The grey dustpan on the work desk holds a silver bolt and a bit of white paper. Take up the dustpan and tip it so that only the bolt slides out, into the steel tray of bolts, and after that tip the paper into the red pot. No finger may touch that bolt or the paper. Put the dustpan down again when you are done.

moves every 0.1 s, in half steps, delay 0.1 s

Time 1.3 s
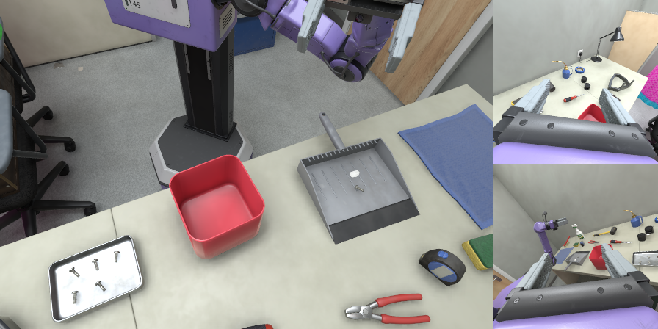C557 R408550378586507449450536421094e322583471 L532551321465531412408507540094e572610399

hold
L502504503503500501500
L507514507505498504497
L517532515512496507500
L527554528521494510497
L538576537529492512500
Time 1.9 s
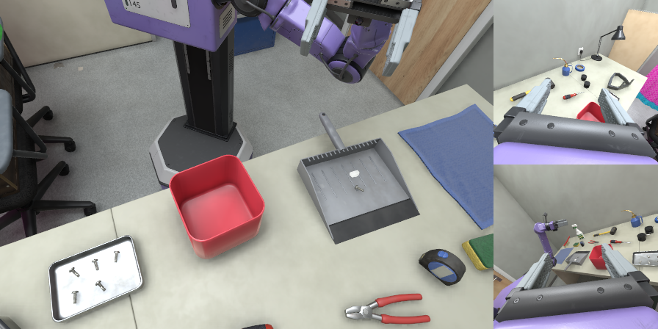C557 R408550377586507449450536421094e322583471 L534556323465535413408502538088e571613400

L545590545536490515496
L549600550540490517500
L552604552541490519497
L552606555541490519500
L552604555541488519497
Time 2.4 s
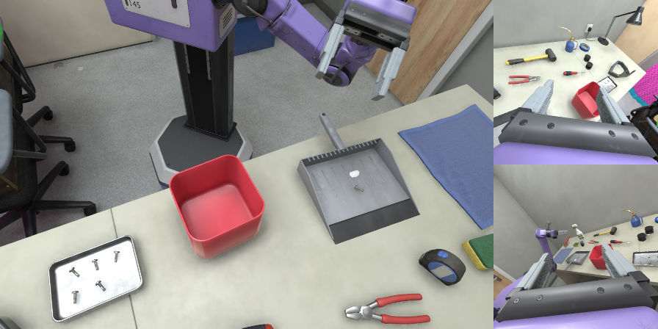C557 R408550377586507449450536421094e322583471 L544577334465553423406480529081e569624410

L552604555542488518500
L552602555542488518497
L550602556542490518500
L550602556544490520497
L550602556544488520500
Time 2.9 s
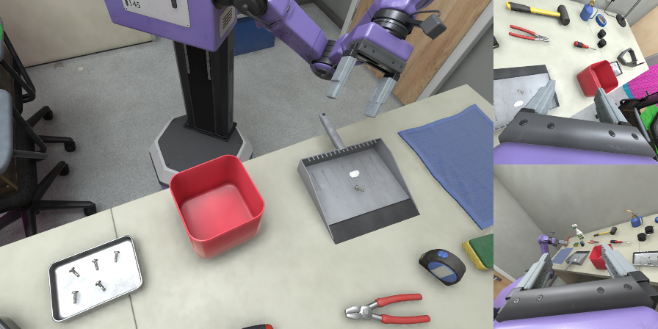C557 R408550377586507449450536421094e322583471 L555599345462570439409461512072e567630426

L550602556541488519496
L550600556541488519500
L551602557541490519497
L551600557542490518500
L548600557541490519500
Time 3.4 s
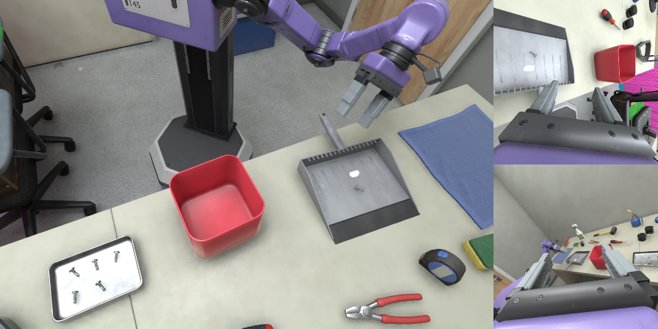C557 R408550378586507449450536421094e322583471 L567621358455579459416447490065e565630440

L546592553539490516500
L541584549536490515497
L535566539529492512500
L525548527520494509500
L513528516512496504500
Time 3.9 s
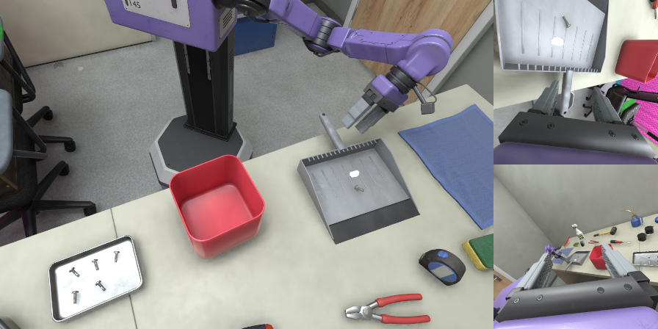C557 R408550378586507449450536421094e322583471 L575638367448582475423443471062e566627448

L505512508506498501500
hold
hold
hold
L495508496500500500497
L490518492
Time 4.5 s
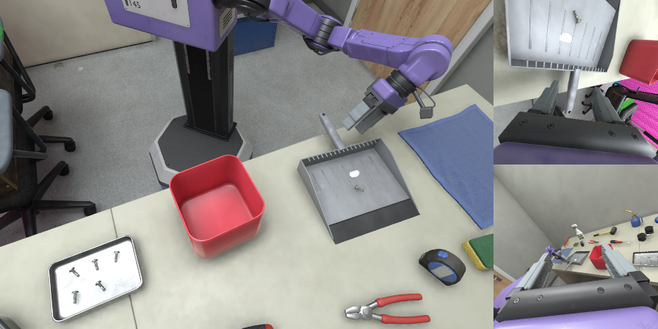C557 R408550377586507449450536421094e322583471 L576640368448582477424443469062e566626449

L481538489500500500493
L473554484500500500486
L469562482
L469562482500500500497
L475550483
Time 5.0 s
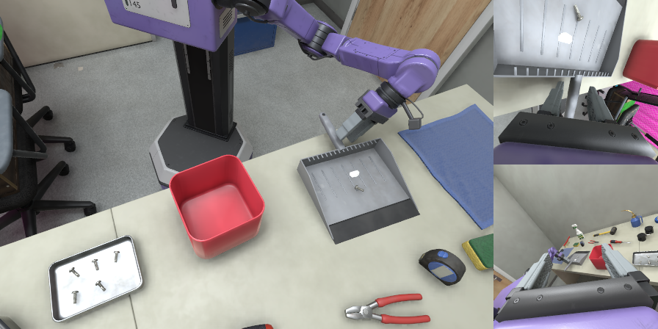C557 R408550377586507449450536421094e322583471 L571650365448582477424443469042e561633447

L480538487
L486522490
L493514493
hold
hold
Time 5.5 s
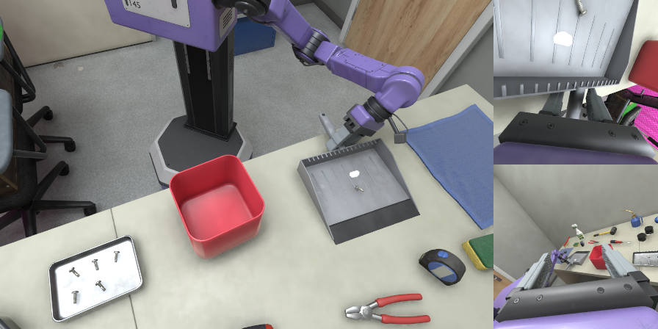C557 R408550378586507449450536421094e322583471 L567656363448582477424443469042e559636446

hold
L500500500500500500460
L500500500500500500460
L500500500500500500460
hold
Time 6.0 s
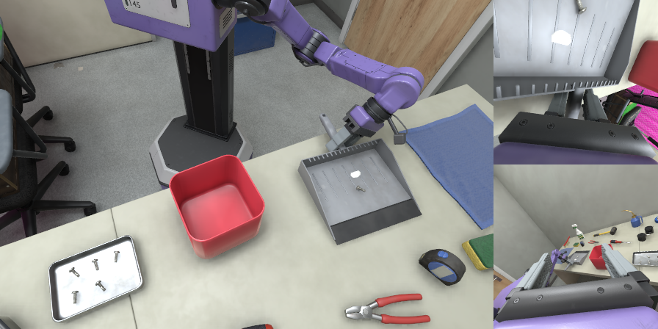C557 R408550378586507449450536421094e322583471 L567656363448582477424443469032e559636446

hold
hold
L500498500497500499500
L500492500
L500474500494500499500
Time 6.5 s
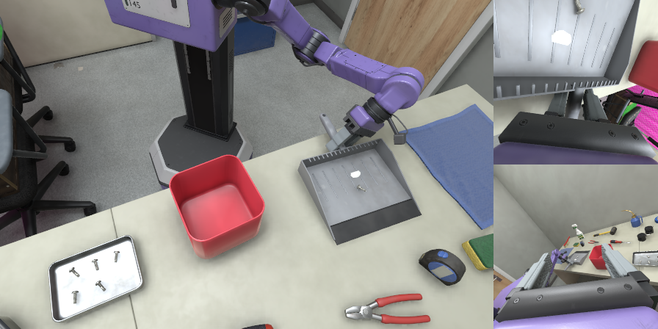C557 R408550377586507449450536421094e322583471 L567656363448582477424443469032e559636446

L499456498493502497500
L499442498491500497500
L500438500491500497500
L502446499
L502460499
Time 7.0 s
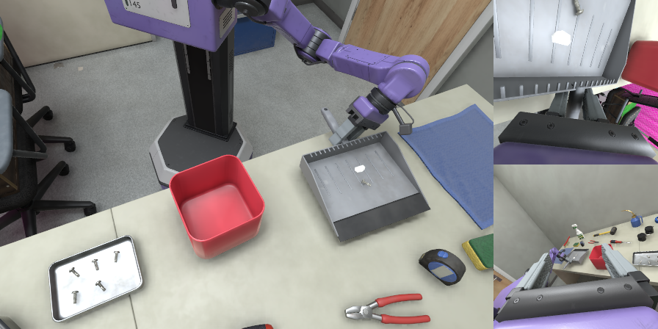C557 R408550377586507449450536421094e322583471 L567646362449582473423443472030e561634446

L501478497
L500490500
hold
L500498500497500499500
L500498500
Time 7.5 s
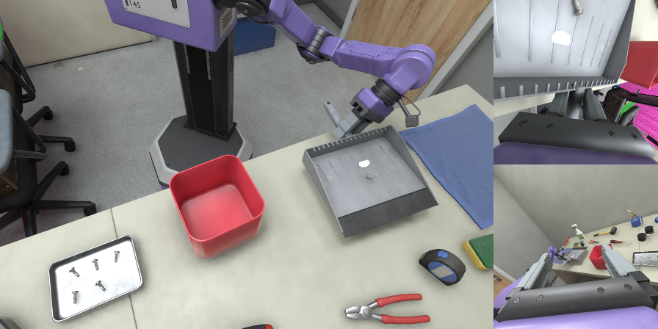C557 R408550377586507449450536421094e322583471 L568643362449582473423443472030e562633446

L500496500
L496490498
L491480494497502499500
L481462486496502500500
L473444480496504500500
L461422473495504503500
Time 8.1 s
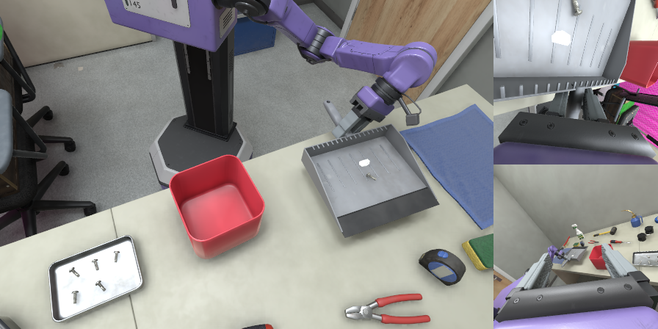C557 R408550377586507449450536421094e322583471 L566639361449581473423442473030e563632443

L450406466495506503500
L442394461495506503500e535468444
L435390458497506502500e540458436
L431392459497506502500e536456427
L425394458497506502500e528460418
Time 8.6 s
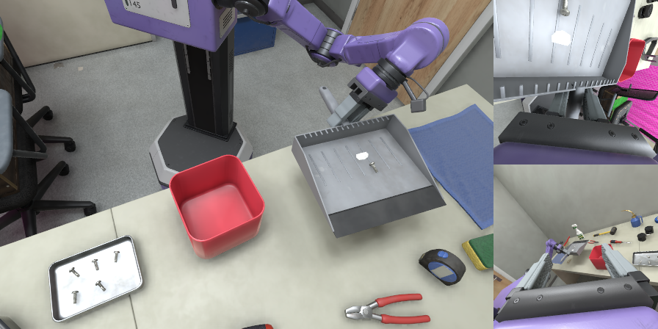C557 R408550377586507449450536421094e322583471 L554618353446580474423441477030e571625431

L420400457497508502500e525454417
L413408456497508502500e519452414
L405420456497508499500
L396430457497508499500
L390444459497510499500
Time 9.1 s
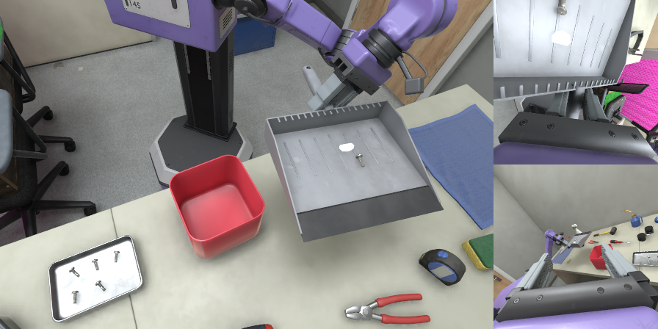C557 R408550377586507449450536421094e322583471 L536598344444580477422440482030e575615412

L385458462497510502500
L392472469497510502500
L404482476497508502500e500456462
L417492482497506502500e506450480
L426498485498506501500e510448489
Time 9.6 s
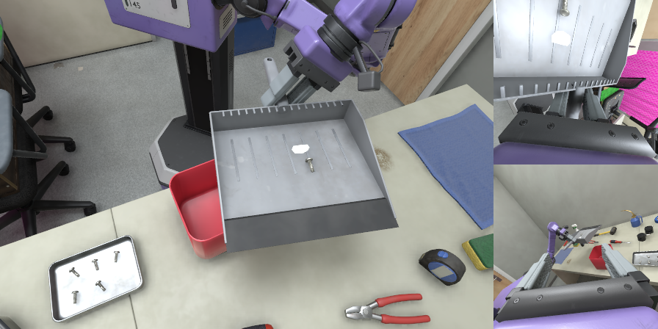C557 R408550377586507449450536421094e322583471 L513591337443580481421440488030e574604400

L431502489e508450490
L431504489498506501500e508444490
L425508491497506502500e506442491
L419512493497506502500e502432489
L407518496497508502500e495426482
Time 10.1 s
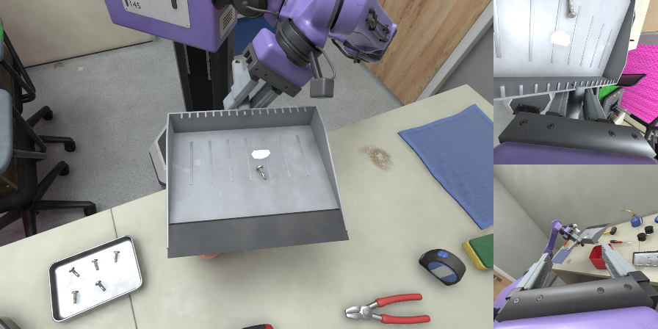C557 R408550377586507449450536421094e322583471 L497592334442580484420440491030e576591397

L395524499498508501500e488416474
L383534504498510501500e479422464
L377540508498510501500e467430452
L374546515497510502500e457444444
L373546520497510502500e450450441
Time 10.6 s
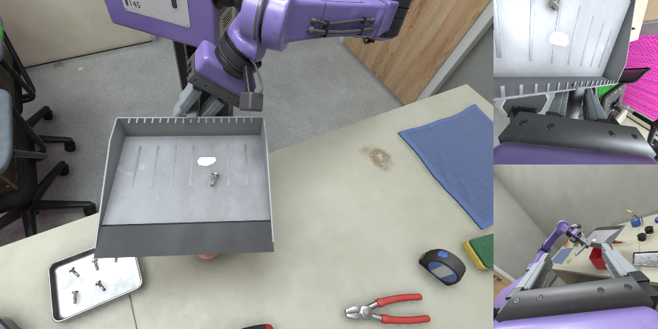C557 R408550377586507449450536421094e322582471 L473599335441580488420441497030e570574389

L376546525497510502500
L376546530497510502500
L379546533497510502500e427448442
L381548536497508502500e418452443
L392552536498508501500e418464446
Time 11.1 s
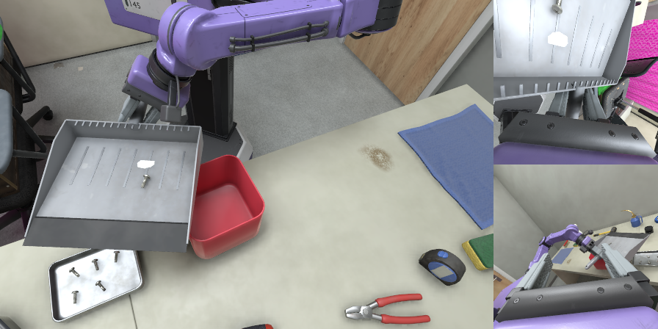C557 R408550377586507449450536421094e322583471 L446609341440580492420440503030e555562376

L406560535498508501500e424480452
L427574528e432496458
L446590520497504502500e446508464
L470606510e459518469
L486616504e466526472
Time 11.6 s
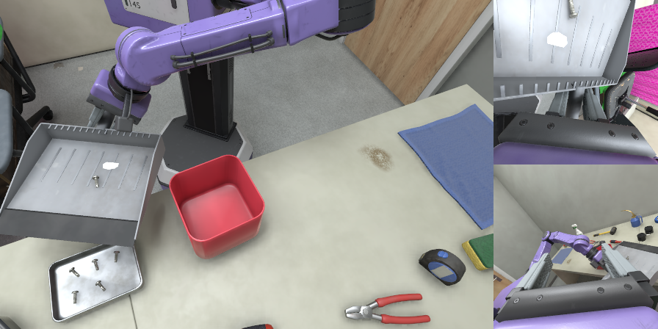C557 R408550377586507449450536421094e322583471 L429625348440580495420440506030e541561366

L497614499e472534475
L502604499e474534478
L503584498e482530483
L503564498e482520488
L502538499e486508493
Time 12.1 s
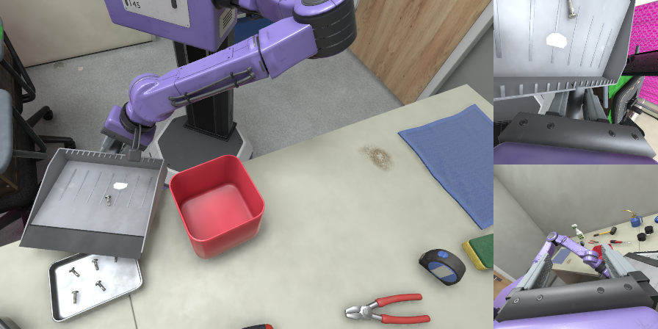C557 R408550377586507449450536421094e322583471 L427647348440579495420440507030e535568362

L502522499e491502497
L502508499e494500499
Le500500500
hold
hold
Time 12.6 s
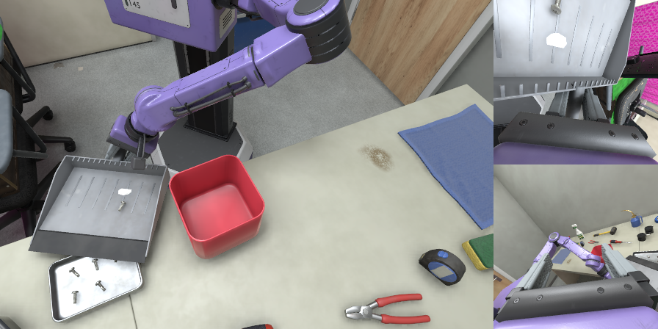C557 R408550377586507449450536421094e322583471 L428652348440580494420440507030e534568361

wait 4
L502496499498500501500
hold
hold
L499498498
hold
L501494497500500500500
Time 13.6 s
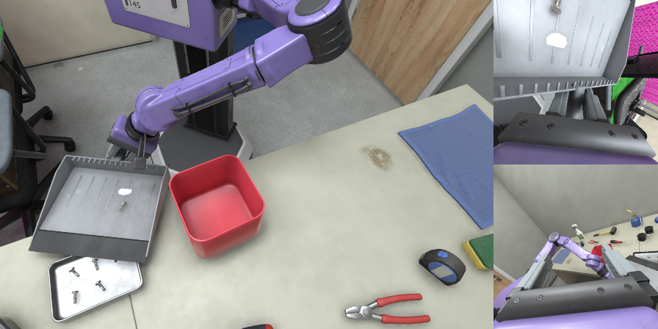C557 R408550377586507449450536421094e322583471 L428652348439579495421440507030e534568361

L501486497504500500500
L501474497511500498500e502494503
L500462496517500496500e505492504
L500456493521500496500e502492503
L499452491521500496500e504498502
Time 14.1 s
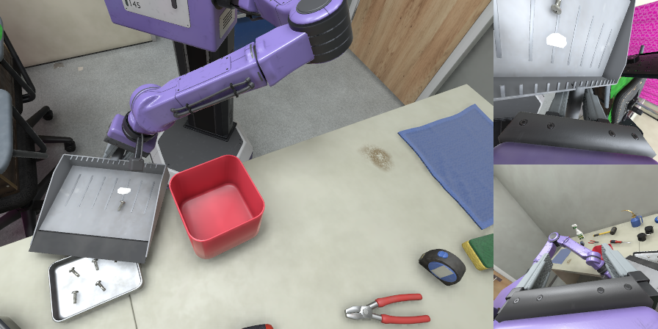C557 R408550377586507449450536421094e322583471 L428647347441581501419441502030e535567362

L499454491519500497500e501496502
L497454492518500498500e497498499
L499458491517502496500e494496499
L499462491515500497500e492496498
L500468493513500501500e498496501
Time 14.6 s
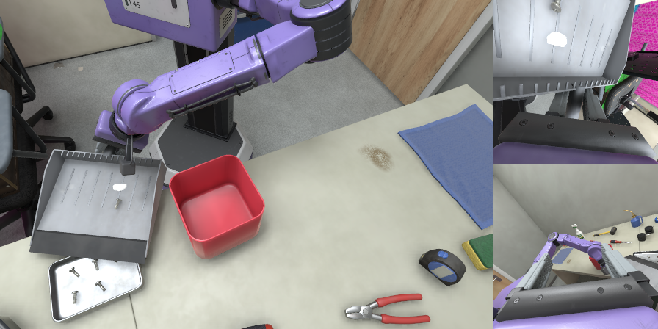C557 R408550377586507449450536421094e322583471 L427638345443581514418444493030e535567361

L500474493509498506500e507500503
L503482493505498508500e512504504
L502490496503498508500e509502503
L502496499
L500500500499500498500
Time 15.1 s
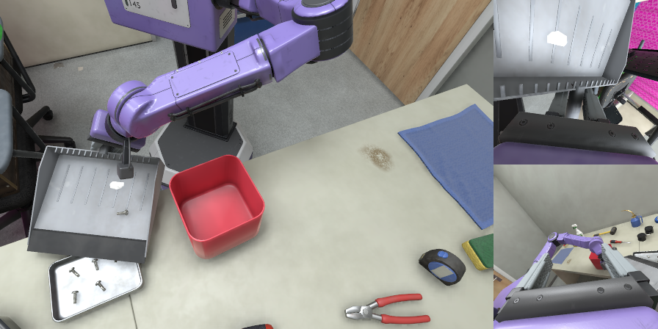C557 R408550377586507449450536421094e322583471 L428634344440578519420441488030e536567362

hold
hold
L500500500499500498500
hold
hold
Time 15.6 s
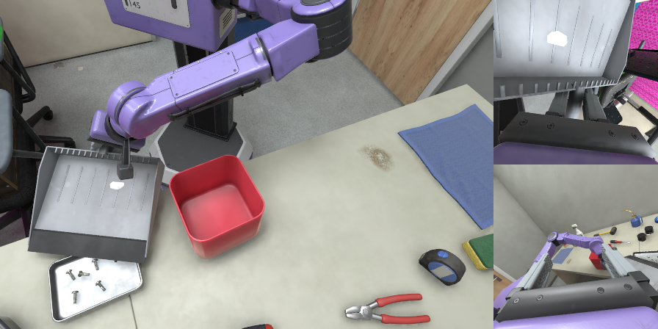C557 R408550377586507449450536421094e322583471 L427634344441579519419442488030e535567362

hold
hold
hold
hold
hold
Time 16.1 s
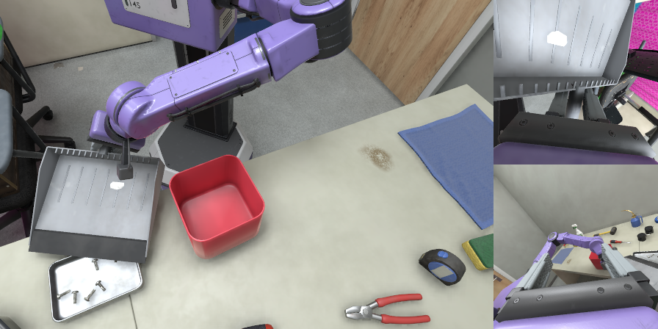C557 R408550377586507449450536421094e322583471 L427634344441579519419443488030e535567362

L500500500
hold
hold
hold
hold
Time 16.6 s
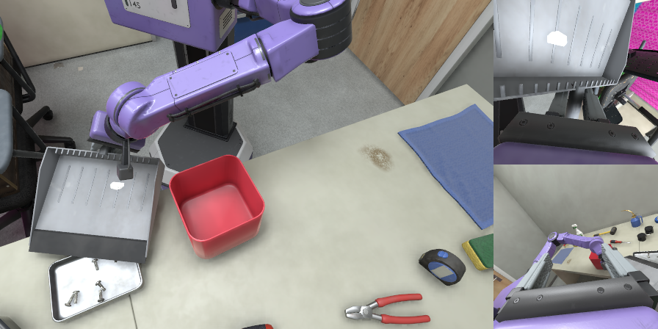C557 R408550377586507449450536421094e322583471 L427634344441579519419443488030e535567362

hold
hold
hold
L499488503496500500500
L502474506491496501500
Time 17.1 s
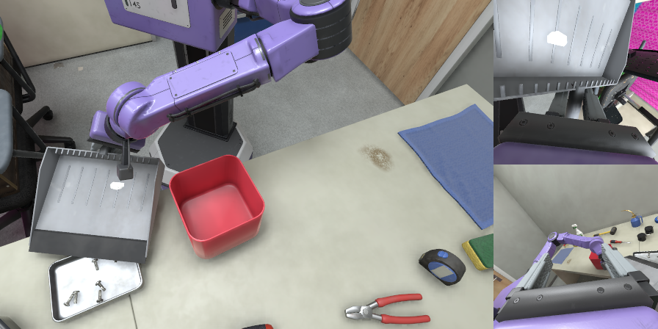C557 R408550377586507449450536421094e322583471 L427634344442579519419443488030e535567362

L502450511484492501500
L503432515479488501500
L501422521474484500500
L501426521472480501500
L504444521476476499500
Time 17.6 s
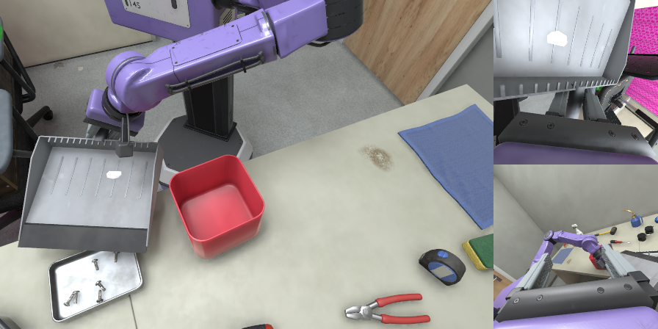C557 R408550377586507449450536421094e322583471 L428623347440580504420441489030e539556368

L506464520481472500500e510456530
L506486517487470499500e505472518
L507498515491468501500e501488509
L510502515494466499500e500494504
L513502516496464500500e501500502
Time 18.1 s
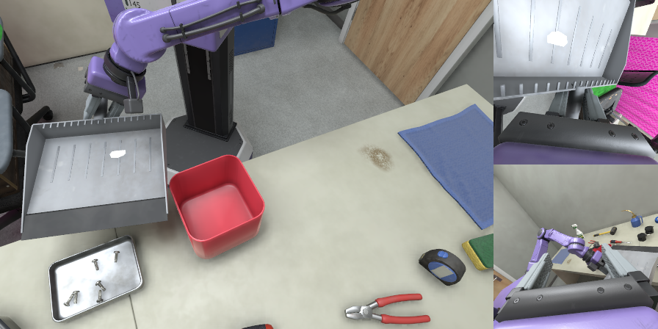C557 R408550377586507449450536421094e322583471 L429617351443580481423440478030e540550372

L516500518497460499500e502502499
L521498518498460501500e502504499
L523498521499458503500
L526500522501458502500
L526502522501462502500e492492503
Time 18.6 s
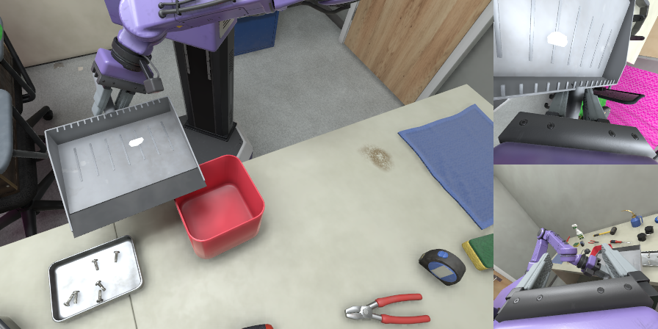C557 R408550377586507449450536421094e322583471 L433617355451579464434439456030e540549372

L522502519500468500500e494502494
L517502515500476500500
L514502510500484500500
L509502506500492500500
hold
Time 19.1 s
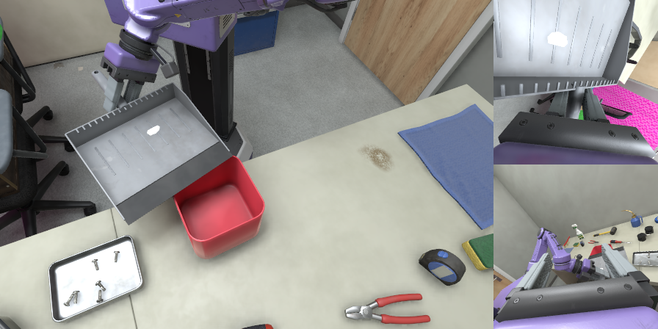C557 R408550377586507449450536421094e322583471 L437618358458579456445439443030e540550371

hold
L500498500499500498500
hold
hold
L502492499503500501500
L503484498505500504500
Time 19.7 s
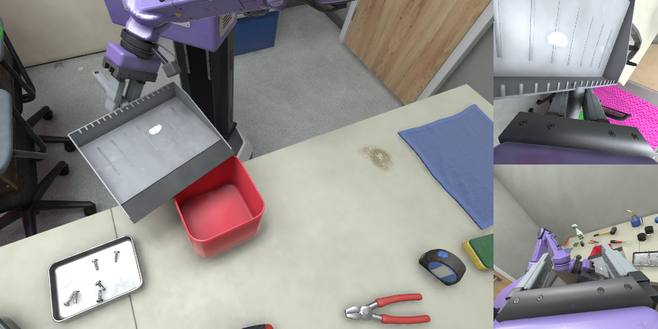C557 R408550377586507449450536421094e322583471 L437618358459580456445440442030e540550372

L506470494512500511500
L509456492518500517500
L511444488523500521500
L515436486525500524500
L519432481525500524500
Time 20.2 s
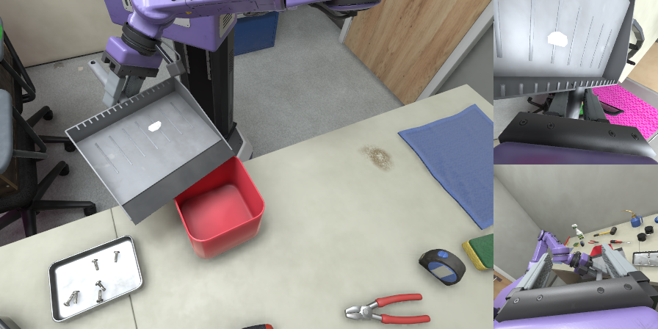C557 R408550377586507449450536421094e322583471 L439610357450580466452442434030e551556375

L522428479525500524500
L524428475525500524500
L526432474526500526500
L528434470526500526500
L531436466526500526500
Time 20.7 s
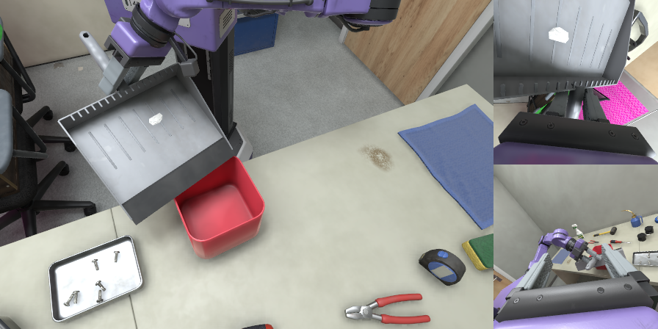C557 R408550377586507449450536421094e322583471 L444596352435574482462449423030e562565380

L532442465525500524500
L531448466521500522500
L526460474516500518500
L517472482512500511500
L508484490
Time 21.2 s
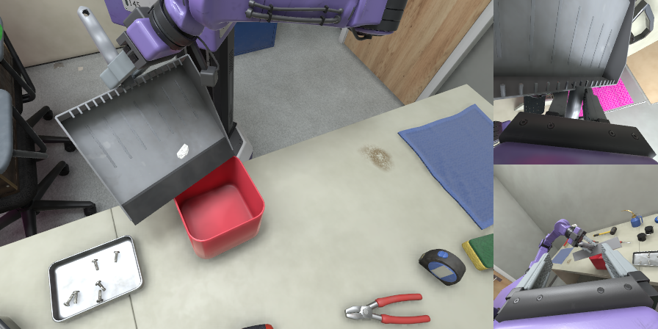C557 R408550377586507449450536421094e322583471 L450584345423564495470457415030e566570383

hold
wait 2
L501498502500500500500
hold
hold
L512500492497500499500
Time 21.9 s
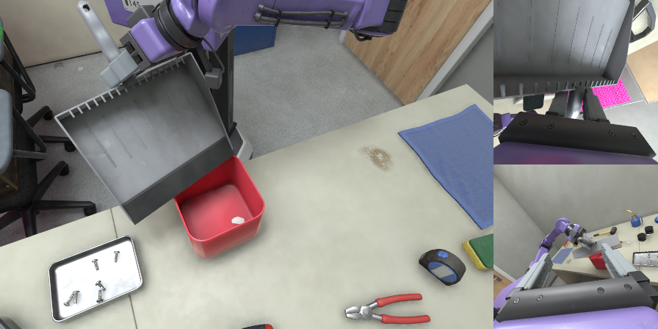C557 R408550377586507449450536421094e322583471 L451583344422563496471459414030e566570383

L526500485495502496500
L552502469489506490500
L574502457484510486500
L598508449480512484500
L616514447476514482500
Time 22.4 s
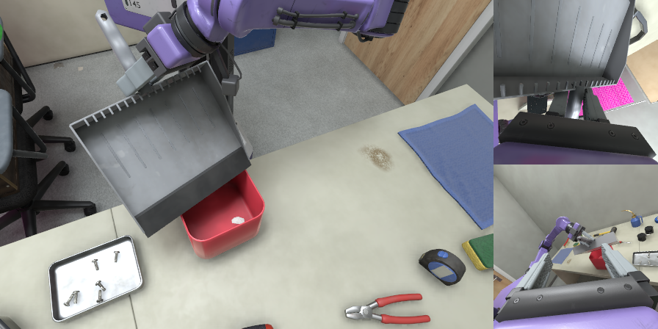C557 R408550377586507449450536421094e322583471 L462584337426567494464454419030e568573386

L626524455475514480500
L630534466474514478500
L632544479475514480500
L629548490475514480500
L628552503475514483500
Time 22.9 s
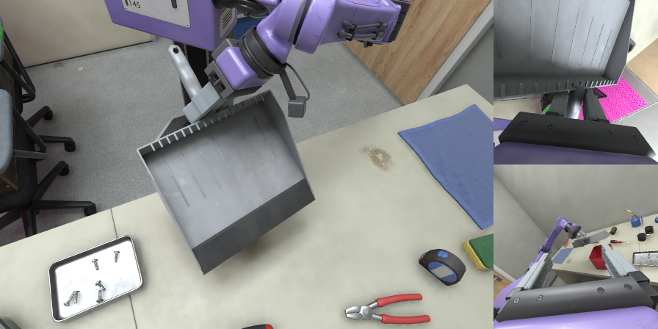C557 R408550377586507449450536421094e322583471 L490591330435575488450446433030e575583396

L627556513475514483500
L625560524476514485500
L622560531479512485500
L619562537480512487500
L616562544480512487500
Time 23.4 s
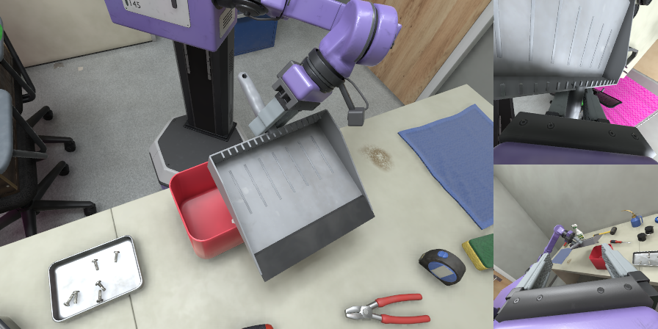C557 R408550377586507449450536421094e322583471 L517604334441579481438441448030e580600413

L610566548484512489500e495566596
L604568554486510490500e486564592
L601572557488510493500e479560590
L598576560491508494500e474554588
L598578563492508495500e470548583
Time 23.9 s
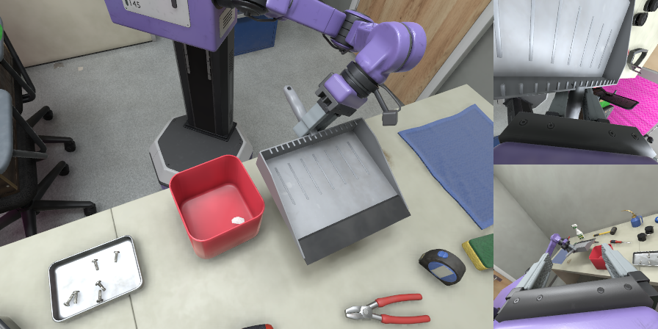C557 R408550377586507449450536421094e322583471 L539619345444579477431440459030e577613433

L598578563492508495500e467544578
L598578563492510495500e468532573
L595580563492510495500e469526563
L586584556494508494500e472520556
L574590548494506494500e470524543
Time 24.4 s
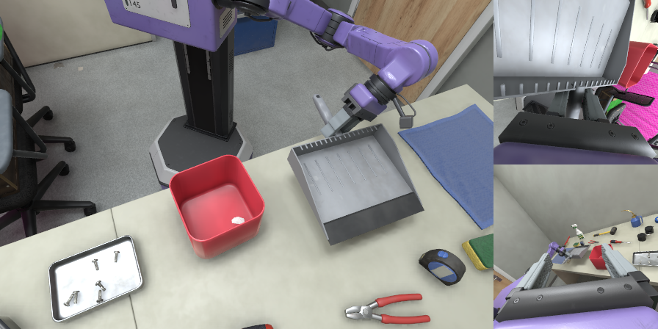C557 R408550377586507449450536421094e322583471 L560637359444579477428439467030e570621448

L550590534495504496500e471530528
L531584523e473530517
L514568510
L505550504
L503530501
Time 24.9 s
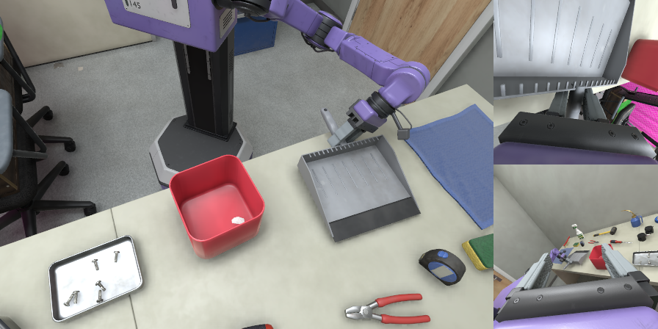C557 R408550377586507449450536421094e322583471 L567654363444580477426440469030e565626452

L500516500
L500508500
hold
L500502500502500503500
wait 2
L500502500501500502513
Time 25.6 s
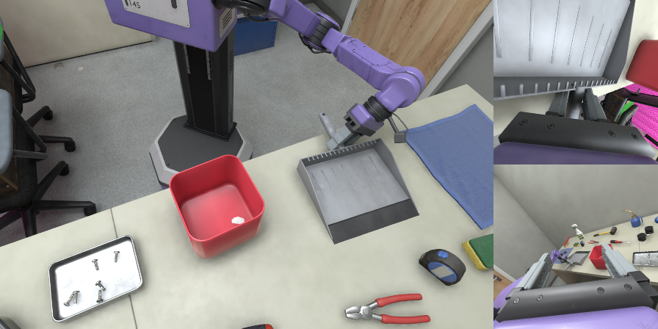C557 R408550378586507449450536421094e322583471 L567656363445580476426440470030e564627452

hold
hold
hold
L500498500501500502503
L505492504
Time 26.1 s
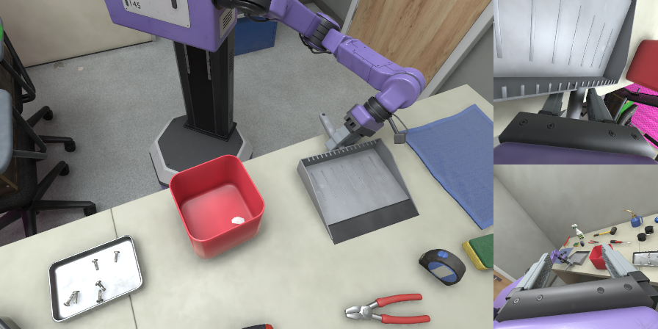C557 R408550377586507449450536421094e322583471 L567656363445580476426440470046e564627452

L510480508500500500509
L520460516
L525440524500500500517
L525418531
L518404539500500500516e513470513
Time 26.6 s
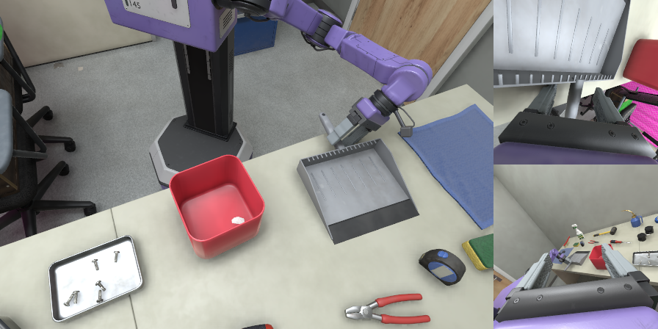C557 R408550377586507449450536421094e322583471 L571649366445580476426440470072e567623454

L506398539e510472515
L498404537500500500506
L493424530
L494446520
L498472511
